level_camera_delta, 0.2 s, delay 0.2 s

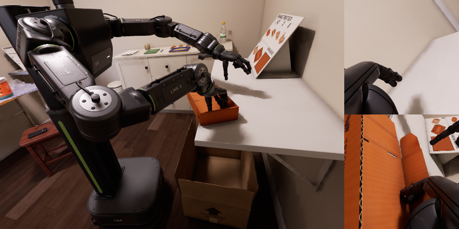R 134 338 549, 24 96 -14, 59 -2 81, 81, tips 17 -13 103, 22 89 104, 6 88 105, -8 34 55, -18 32 50. L 246 259 687, 29 92 -26, -70 39 60, 81, tips 13 10 103, 20 -89 104, 5 -90 105, -8 -34 56, -18 -33 50. Base. Camera 1169, -7 52 85, 99 13 0

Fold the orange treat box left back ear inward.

R514511494500504500494t499508502i499505497m498502500r500500500l500500500 L502502500500495500500t500500500i500500500m500500500r500500500l500500500 B500500500
